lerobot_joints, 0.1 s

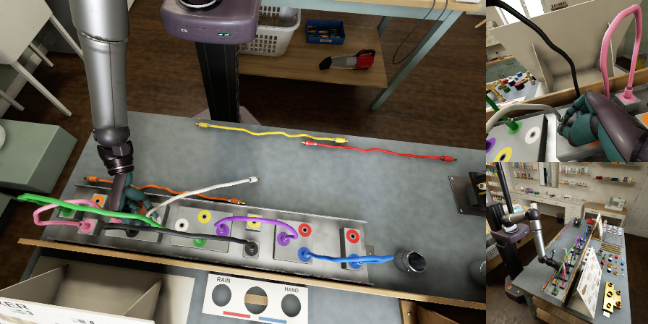R joints 6 68 -15 89 -48 -50 94, 678 -32 918, 33 69 -65, 91 -42 1, 2, tips 19 35 124, 16 58 124, 7 45 63, -11 43 56, -23 42 51. Torso joints 803. Base. Camera 751 219 1506, -41 -5 -91, -13 99 1
{"j1.pos": 5.9, "j2.pos": 67.6, "j3.pos": -14.8, "j4.pos": 89.5, "j5.pos": -47.8, "j6.pos": -49.5, "j7.pos": 93.8, "grip.pos": 2, "thumb_x.pos": 18.8, "thumb_y.pos": 34.7, "thumb_z.pos": 124.3, "index_x.pos": 16.5, "index_y.pos": 57.8, "index_z.pos": 124.3, "middle_x.pos": 7.0, "middle_y.pos": 45.0, "middle_z.pos": 62.7, "ring_x.pos": -10.6, "ring_y.pos": 42.9, "ring_z.pos": 55.5, "little_x.pos": -22.5, "little_y.pos": 42.1, "little_z.pos": 50.8, "t1.pos": 802.5, "forward.pos": 0.0, "left.pos": 0.0, "turn_left.pos": 0.0}

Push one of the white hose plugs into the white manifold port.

{"j1.pos": 5.8, "j2.pos": 68.7, "j3.pos": -14.7, "j4.pos": 88.9, "j5.pos": -47.7, "j6.pos": -49.0, "j7.pos": 93.7, "grip.pos": 0, "thumb_x.pos": 20.3, "thumb_y.pos": 72.8, "thumb_z.pos": 104.2, "index_x.pos": 23.0, "index_y.pos": 25.2, "index_z.pos": 105.6, "middle_x.pos": 6.9, "middle_y.pos": 45.0, "middle_z.pos": 62.7, "ring_x.pos": -10.8, "ring_y.pos": 42.9, "ring_z.pos": 55.3, "little_x.pos": -22.1, "little_y.pos": 42.1, "little_z.pos": 51.1, "t1.pos": 801.8, "forward.pos": 0.0, "left.pos": 0.3, "turn_left.pos": 0.0}
